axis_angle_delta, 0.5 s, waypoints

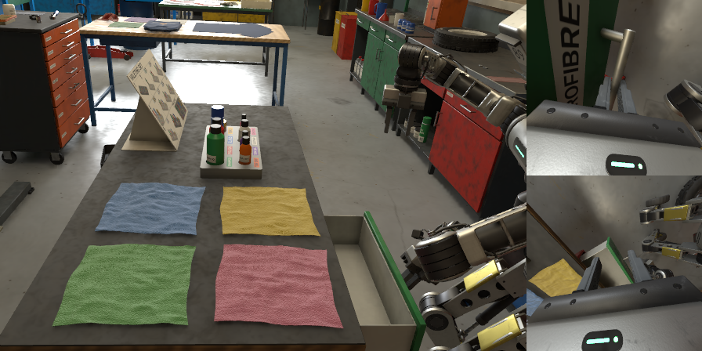R 390 -151 1033, 0 0 -100, -100 1 0, 48. L 326 108 679, 52 15 -84, -81 -25 -54, 13. Base. Camera 507 1094 1474, 19 -87 -46, -97 -24 6

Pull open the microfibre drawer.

right position: -0.1 0.0 0.0; rotation: 0.13 -0.99 -0.08 0.1
left position: -4.7 -1.4 0.0; rotation: -0.05 0.99 -0.14 1.4; gripper: 0.0
base: 0.0 0.0 0.0
